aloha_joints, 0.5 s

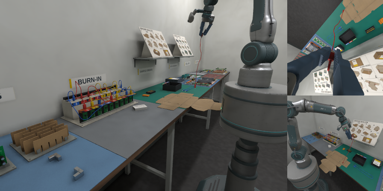R joints 39 2 98 -7 54 24, 437 -356 1324, 28 -35 -90, 85 52 6, 14. Torso joints 244. Base. Camera 56 1061 1177, 54 -80 -27, -83 -56 0
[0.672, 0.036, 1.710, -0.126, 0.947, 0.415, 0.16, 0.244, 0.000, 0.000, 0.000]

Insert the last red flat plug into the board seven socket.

[0.674, 0.037, 1.709, -0.125, 0.946, 0.413, 0.00, 0.244, 0.000, 0.143, 0.000]
